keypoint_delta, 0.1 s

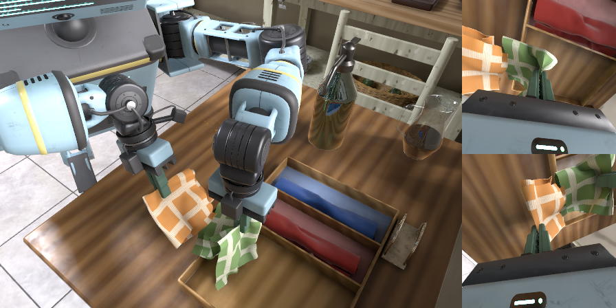R -140 539 436, 21 96 -17, 74 -26 -62, 3. L 17 561 369, 1 100 0, 85 -1 -52, 3. Base. Camera 1446, 0 71 71, 100 0 0

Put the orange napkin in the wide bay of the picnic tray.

R508503494503499497497501503 L509511493496500504504500499 B500500500
